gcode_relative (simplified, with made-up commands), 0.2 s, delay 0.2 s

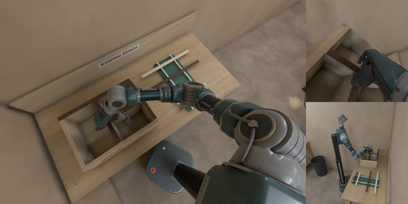R 500 -41 945, -2 1 -100, 45 89 0, 17, tips 17 25 106, 17 70 108, 7 44 74, -10 39 65, -21 39 59. Base. Camera 275 -32 1645, 12 -30 -95, -88 -48 4

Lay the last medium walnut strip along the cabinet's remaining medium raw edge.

G91 G1 X-6.0 Y-34.4 Z16.2 A0.6 B-5.8 C-0.3 S17.1
